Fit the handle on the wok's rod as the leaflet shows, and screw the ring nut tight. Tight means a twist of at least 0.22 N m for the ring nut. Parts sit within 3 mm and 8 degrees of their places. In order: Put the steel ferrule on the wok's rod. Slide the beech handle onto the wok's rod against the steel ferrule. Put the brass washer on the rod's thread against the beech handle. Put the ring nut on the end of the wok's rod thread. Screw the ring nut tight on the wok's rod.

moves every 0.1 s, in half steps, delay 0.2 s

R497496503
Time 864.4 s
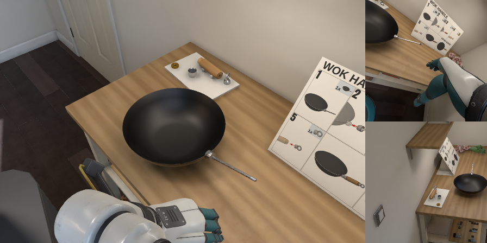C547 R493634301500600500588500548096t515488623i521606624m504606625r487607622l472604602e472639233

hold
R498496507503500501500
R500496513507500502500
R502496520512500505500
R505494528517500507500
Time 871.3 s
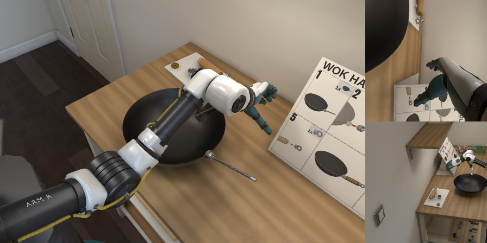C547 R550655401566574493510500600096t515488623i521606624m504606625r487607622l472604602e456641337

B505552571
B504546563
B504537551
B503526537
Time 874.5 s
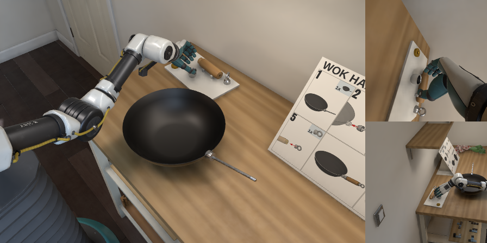C547 R503672473566575512481500598053t515513624i521581625m504581625r488582622l473584609e427646385

R497514499
R496508499
hold
hold
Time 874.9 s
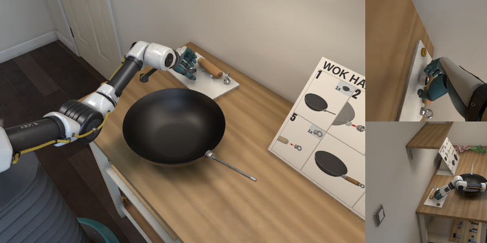C547 R503677473566574512481500598053t515513624i521581625m504581625r488582622l473584609e427647384

hold
Rt500506500i500494500m500494500r500494500l500494500
Rt500512500i500488500m500488500r500488500l500488500
Rt500512500i500488500m500488500r500488500
Rt500510500i500489500m500489500r500488500l500489500
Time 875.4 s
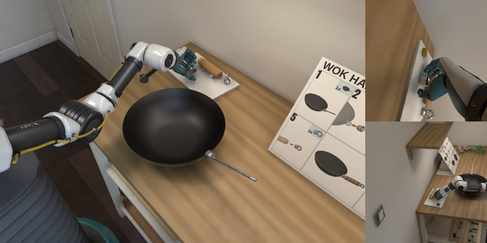C547 R503678473566574512481500598048t515515624i521578625m504578625r488579622l473581609e427648384

Rt500504500i500495500m500495500r500494500l500495500
Rt500498500i500499500m500501500r500495500l500494500
Rt501510498i500495499m500498499
Rt502523493i500489497m500495498
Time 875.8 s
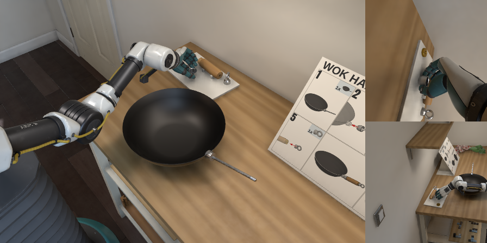C547 R503678473566574512481500598029t515524624i521568626m504568626r488567622l472569609e426648384

Rt503531489i499484495m500492497
Rm500491497
Rt502528490i499481494m501488497r500497500l500498500
Rm501488496
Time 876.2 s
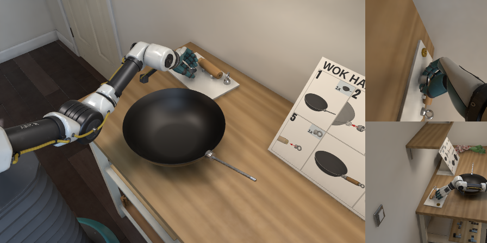C547 R503678473566574512481500598026t516527623i521568626m504569625r488564622l472566609e426648384

Rl500498500
Rt501525491i499483494m500489496
R497494499t501521494i499485496m500491497
R497488499t501519494i499486496
R497476499t501518495i500487497
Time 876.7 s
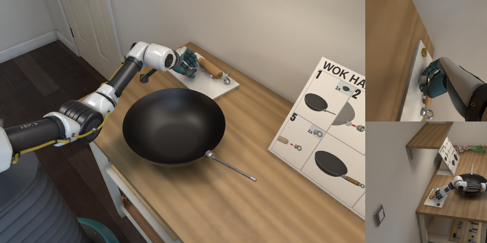C547 R503678473566574512481500598025t516527624i521567625m504568626r488561622l472564609e426648384

R497464499t500517495i500488496m501492497
R496454499t500516496i500489497
R496444501m501493498
R496444501t501518495
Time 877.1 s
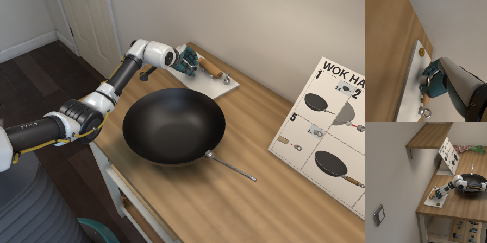C547 R503675473566574512481500598026t516526624i522567626m504568626r488561622l472563609e427647384

R498448501t501520494i499489497
R497466499m500492497
R497478499
Ri499488497
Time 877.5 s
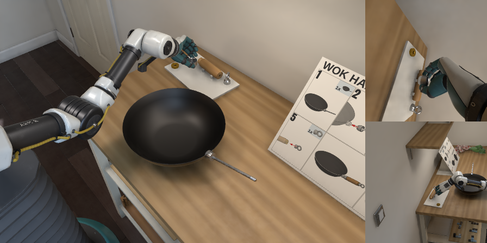C547 R503666473566574512481500598026t515526624i522567625m504568626r488561622l472563609e427645386

Rt501520494
hold
R499494498
R506488487499504503500
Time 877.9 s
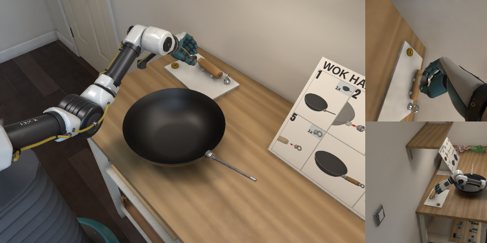C547 R503663473566574512481500598026t515526624i522567625m504568626r488561622l472563609e427644386

R521476472499508509500
R542458447497516518500
R560442424495522525500t502519494
R573432405493528530500
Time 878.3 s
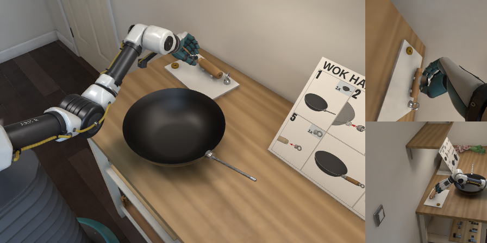C547 R504663472565575511483500598026t515526624i522567626m504568626r488561622l472563609e429644386

R575432398494530533500
R574440390495532535500
R570448385496534535500
R569456381496534535500
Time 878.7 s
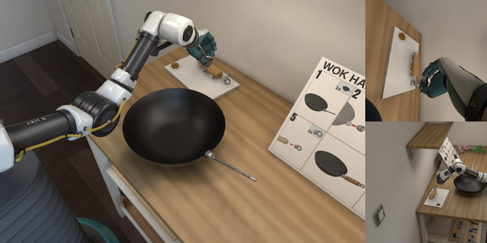C547 R517652454550587498500502600026t516526624i522567626m504568626r488561622l472563609e441638382

R567460380496536535500
R562464373496538535500
R555468371498538534500
R552470368500538534500
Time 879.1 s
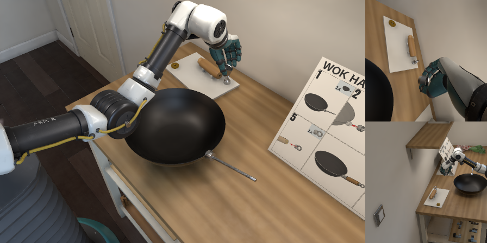C547 R528645435530595489518506598026t516526624i522567626m504568626r488561622l472563609e456630373

R548472367500538534500
R543476365500540534500
R537482360502542533500
R531486360504542532500
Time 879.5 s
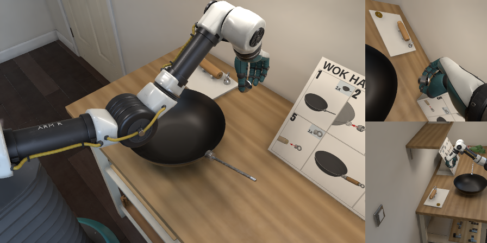C547 R540639407501599484542515589026t516527624i522567626m504568626r488561622l472563609e468623361

R525492355504544532500t500518495
R519496355504544532500
R512504355506544532500
R507516357506542532500
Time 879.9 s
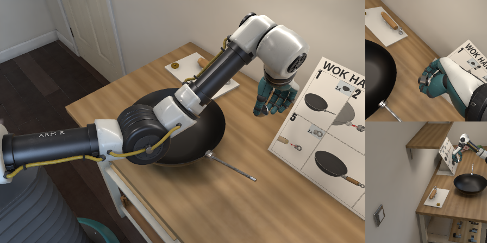C547 R546637380475596489561524575026t516527624i522567626m504568626r488561622l472563609e475618346

R500530357508542531500
R493544366508540531500
R487548380509536527500
R481542414507528521500
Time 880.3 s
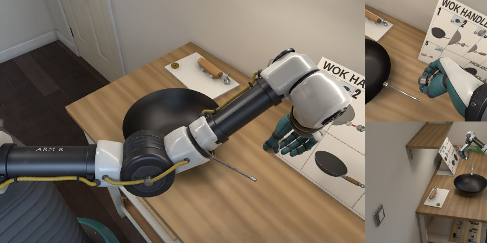C547 R548639356456590501573535559026t515526624i521566626m504568625r488561622l472563609e479617327

R478530450504518511500
R479516486502510506500t501517495i499489497
R482508502
R487500506
